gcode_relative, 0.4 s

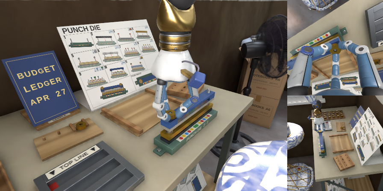R 382 5 900, 1 -1 -100, 83 56 0, 20, tips 0 -17 146, 18 6 145, -15 10 146. Base. Camera 158 301 1126, 65 -61 -44, -69 -72 -2

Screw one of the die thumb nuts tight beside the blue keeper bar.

G91 G1 X-0.3 Y0.1 Z-0.2 A0.6 B0.1 C-46.3 S5.5
M100 (index) 0.0 1.0 -0.1
M100 (middle) -1.3 -1.1 0.6
